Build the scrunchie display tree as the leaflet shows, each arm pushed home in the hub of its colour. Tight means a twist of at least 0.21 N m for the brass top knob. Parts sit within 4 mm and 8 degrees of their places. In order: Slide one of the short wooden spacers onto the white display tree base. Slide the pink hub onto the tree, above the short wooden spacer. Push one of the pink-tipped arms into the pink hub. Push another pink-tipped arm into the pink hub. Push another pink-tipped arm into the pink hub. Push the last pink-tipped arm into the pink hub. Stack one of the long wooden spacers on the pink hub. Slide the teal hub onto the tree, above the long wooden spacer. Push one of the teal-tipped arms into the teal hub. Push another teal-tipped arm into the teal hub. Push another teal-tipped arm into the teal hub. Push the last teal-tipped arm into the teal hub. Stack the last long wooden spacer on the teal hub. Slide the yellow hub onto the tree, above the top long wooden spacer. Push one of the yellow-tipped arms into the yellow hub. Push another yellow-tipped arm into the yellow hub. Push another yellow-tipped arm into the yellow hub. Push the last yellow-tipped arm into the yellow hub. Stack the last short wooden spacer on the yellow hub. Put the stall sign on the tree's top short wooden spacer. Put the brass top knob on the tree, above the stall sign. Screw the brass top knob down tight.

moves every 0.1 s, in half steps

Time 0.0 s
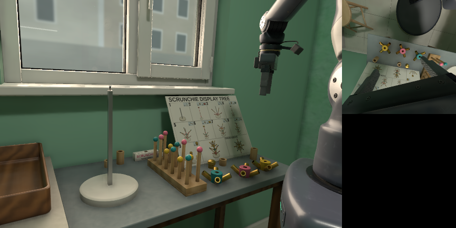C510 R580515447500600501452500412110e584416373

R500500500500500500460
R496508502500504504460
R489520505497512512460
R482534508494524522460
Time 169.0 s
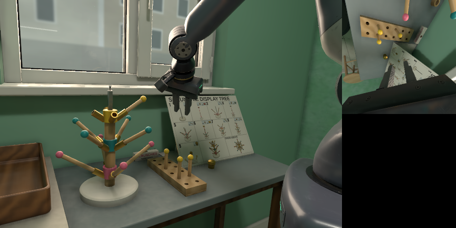C510 R509534430507582557409482537027e553421367

R498594457531484471500
R498598455530486469500
R497596460525488473500
R500584470520492480500
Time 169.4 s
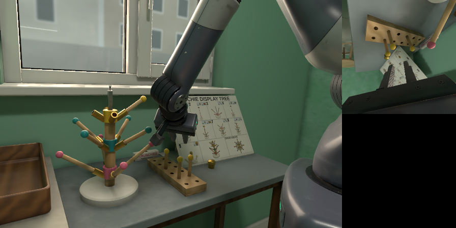C510 R508555421516566573403495526027e529435368

R502564484511494486500
R502542495506496493500
R504520500
R502506499500500500500
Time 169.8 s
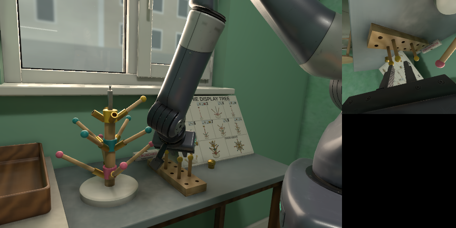C510 R508563419518562577403499523027e519445368

hold
hold
R503514507
R506532513
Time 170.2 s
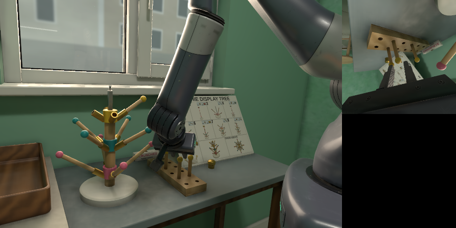C510 R508564420518562577403499524027e518446368

R505548517
R506556519
R505550517
R506534513
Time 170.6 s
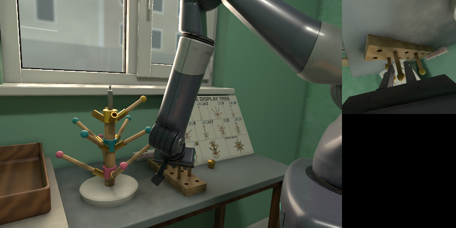C510 R509575423518562576403499524027e513456373

R503516507
hold
hold
hold
R502498499500500500473
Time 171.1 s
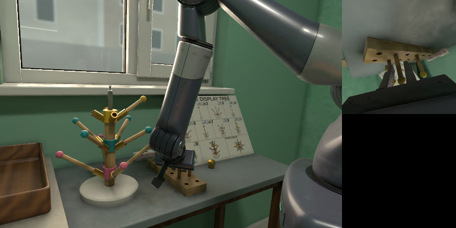C510 R509577424518562576403499524026e512458374

hold
hold
hold
hold
hold
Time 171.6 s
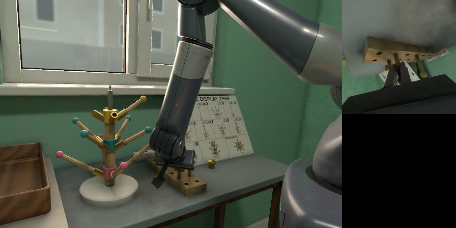C510 R509577424518562576403499524011e512458374

R502492499
R502478499
R502462499497498499500
R500446500492496497500
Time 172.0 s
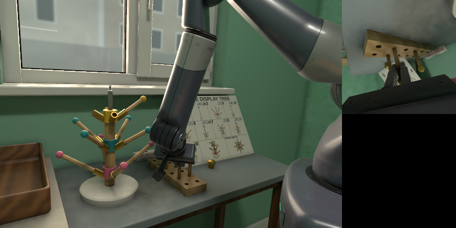C510 R509573424518562576403500523011e514453374

R497434503485492496500
R494422507475486493500
R492422512468482492500
R489430516466482493500
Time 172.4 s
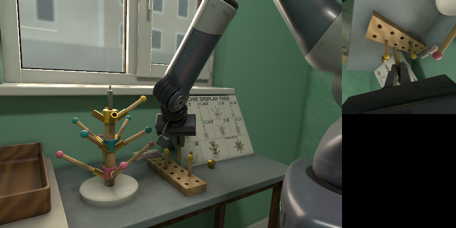C510 R508555426513576564401508511011e530436372

R483440516469480494500
R481448517470478496500
R481454517471478498500
R480456520471478498500
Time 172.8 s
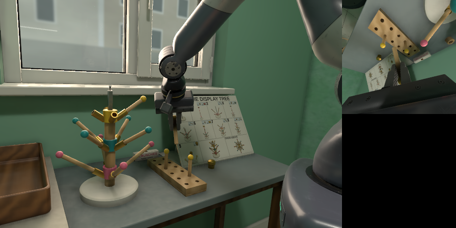C510 R503544430507588547401511493011e543427373

R477456521471476498500
R470456522469474499500
R463454525466470502500
R454452529462466504500
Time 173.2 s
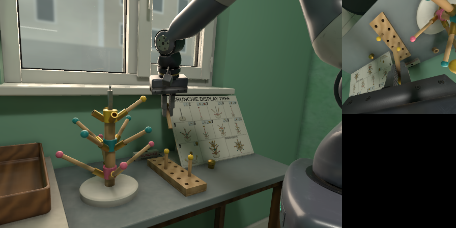C510 R496534435499597525405507471011e548426376

R444448531459462507500
R432450530461462511500
R424456527464464514500
R419460525469468514500
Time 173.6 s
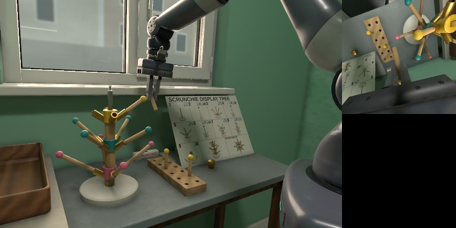C510 R480524441489599496416488447011e544433387

R416466518476476511500
R407472508484484509500
R397482495492490506500
R390492479
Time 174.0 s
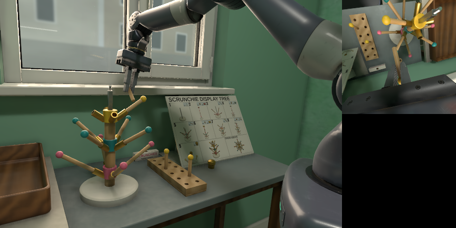C510 R460519442485598484424478439011e533448395

R398502462
R416512448
R444516448
R474516461
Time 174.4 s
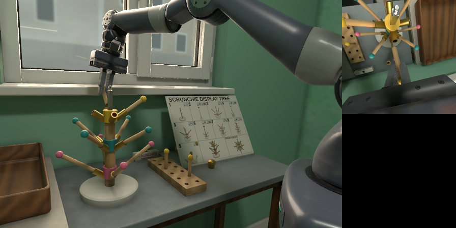C510 R444522432485598484423478439011e521459393

R497508479
R503502492
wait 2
R502498499
hold
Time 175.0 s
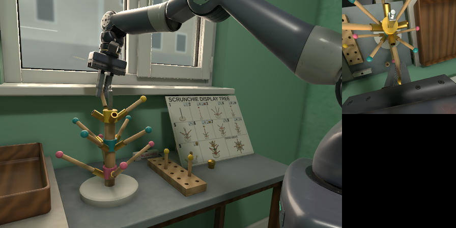C510 R444523430485598484423478439011e521457391

R505502496
R509506491500502500500
R510508489
R510508487
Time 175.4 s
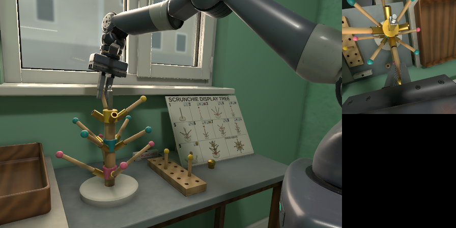C510 R445525428485598484423478440011e522455390

R510508487
R511510484
R512514482
R513516479
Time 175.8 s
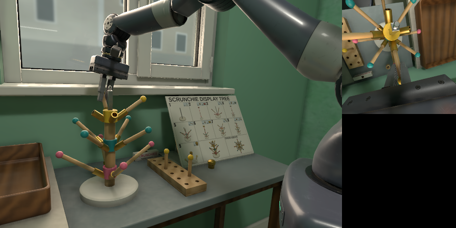C510 R446526426484598485423478440011e524451388

R514518478
R513516479
R509512485
hold
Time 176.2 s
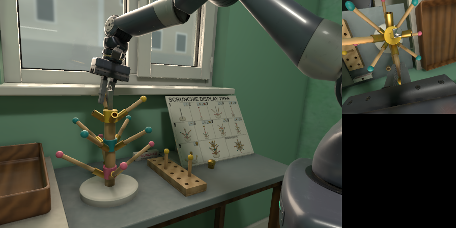C510 R447527424483598485423478440011e525449387

R504506494
R502502499
R500500500
R501498502
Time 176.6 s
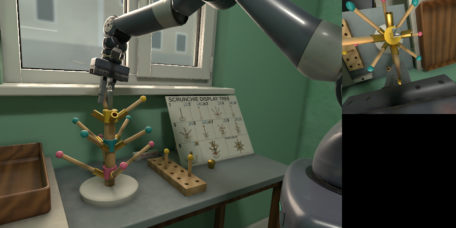C510 R447528425485598484423478440011e524450388

hold
hold
R500496500
R500496500500500500516
hold
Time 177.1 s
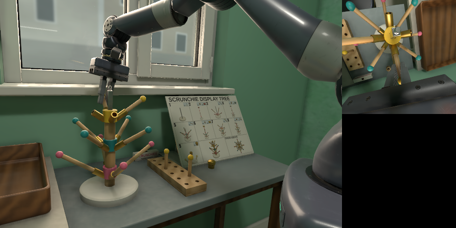C510 R447527425485598484423478440015e524451388

hold
hold
R504498498
R512488493
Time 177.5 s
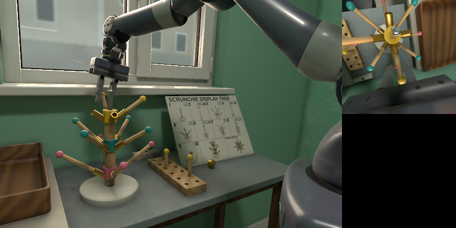C510 R447527425485598484423478440027e524451388

R521476488500498500500
R539468498500490504500
R554472518500480511500
R562496547502468519500
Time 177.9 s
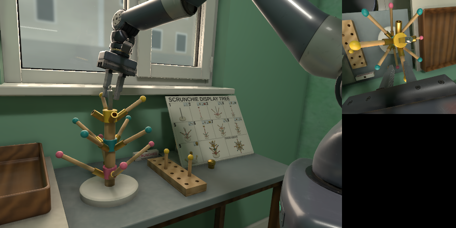C510 R454522425482597483428476434027e530443387

R562522566502456525500
R561538569503450527500
R561542558507448530500
R560546546507448532500
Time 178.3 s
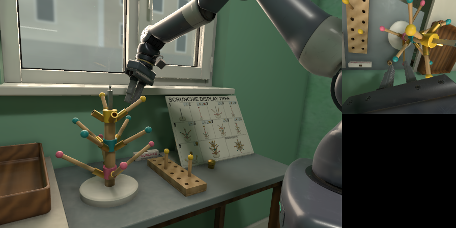C510 R467529439470593477462467414027e539443395

R558546538510450533500
R558546527513452534500
R561548519515452533500
R562550512516454532500
